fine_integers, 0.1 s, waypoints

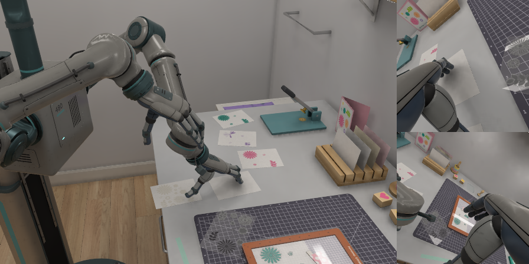R 493 -181 1070, 0 0 -100, 98 22 0, 93, tips 15 -10 122, 21 103 119, 4 105 123, -13 105 119, -28 101 98. L 551 -10 788, -10 -5 -99, -77 -62 11, 93, tips 15 37 105, 21 -131 99, 4 -132 103, -12 -132 100, -32 -124 77. Camera 700 -842 1508, -19 83 -52, 98 21 -2
49312,-18070,107044,-19597,-24526,33,9310,1485,-974,12204,2127,10340,11906,395,10508,12290,-1254,10538,11946,-2836,10150,9842,55142,-966,78832,27526,-13193,-1112,9310,1480,3715,10500,2122,-13071,9877,432,-13174,10263,-1245,-13241,9959,-3182,-12382,7680

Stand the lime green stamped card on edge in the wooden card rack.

49363,-18084,107106,-19511,-24577,-77,9310,1481,-970,12204,2128,10337,11907,393,10506,12291,-1256,10535,11947,-2837,10149,9843,56486,-1846,78482,28325,-11339,-1019,9310,1483,3731,10498,2109,-13049,9899,430,-13111,10347,-1235,-13173,9986,-3165,-12434,7686
